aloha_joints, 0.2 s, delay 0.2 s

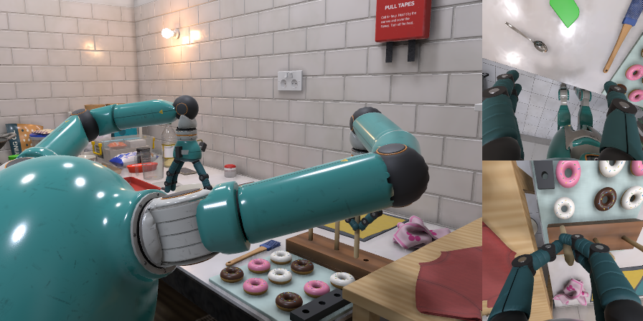R joints 119 88 -73 91 104 -94 -42, 553 -351 918, 5 5 -100, 27 96 6, 0, tips 0 -7 144, 12 3 145, -12 9 146. L joints 131 64 -76 100 -72 97 -24, 509 134 940, 0 0 -100, 0 -100 0, 126, tips 0 75 145, 12 -74 147, -12 -74 147. Torso joints 326. Base. Camera -360 -654 1246, 81 56 -19, 57 -82 -2
[2.290, 1.121, -1.321, 1.739, -1.252, 1.695, -0.417, 1.00, 0.000, 0.075, 0.145, 0.012, -0.074, 0.147, -0.012, -0.074, 0.147, 2.080, 1.531, -1.280, 1.589, 1.817, -1.645, -0.733, 0.00, 0.000, -0.007, 0.144, 0.012, 0.003, 0.145, -0.012, 0.009, 0.146, 0.326, 0.000, 0.000, 0.000]

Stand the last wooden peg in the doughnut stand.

[2.289, 1.121, -1.321, 1.740, -1.252, 1.694, -0.417, 1.00, 0.000, 0.075, 0.145, 0.012, -0.074, 0.147, -0.012, -0.074, 0.147, 2.072, 1.426, -1.290, 1.395, 1.777, -1.630, -0.829, 0.00, 0.000, -0.003, 0.142, 0.012, 0.002, 0.145, -0.012, 0.003, 0.145, 0.327, 0.000, 0.000, 0.000]
